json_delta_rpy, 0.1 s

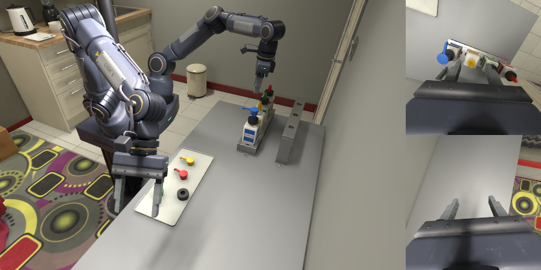R 495 -538 265, 19 -59 -79, -95 -31 0, 72. L 559 158 258, -11 -3 -99, -26 96 0, 57. Base. Camera 766 -763 722, -35 71 -62, 90 44 0

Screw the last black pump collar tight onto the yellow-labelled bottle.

{"left": {"position": {"x": -5.0, "y": -19.0, "z": -6.6}, "rotation": {"roll": -0.1, "pitch": 1.3, "yaw": 3.6}}}
